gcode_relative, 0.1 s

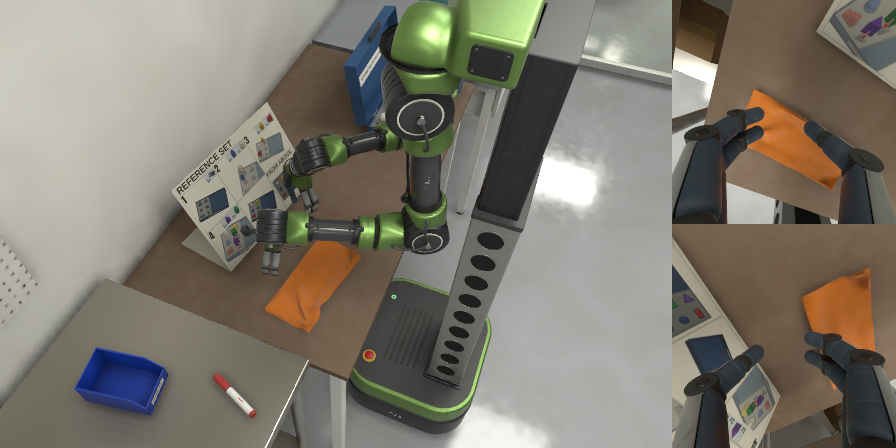R 407 86 138, -4 8 -100, -89 45 7, 44, tips 0 -31 145, 12 30 146, -12 30 146. L 389 292 144, 11 8 -99, 30 -95 -5, 44, tips 0 31 145, 12 -30 147, -12 -30 147. Base. Camera -101 998 1363, 25 -57 -78, -92 -39 -1

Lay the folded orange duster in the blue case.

T1 G91 G1 X2.7 Y3.2 Z-5.3 A0.2 B0.8 C-6.0 S43.9
T2 G91 G1 X-3.3 Y-3.9 Z-4.2 A1.5 B0.2 C-6.1 S43.4
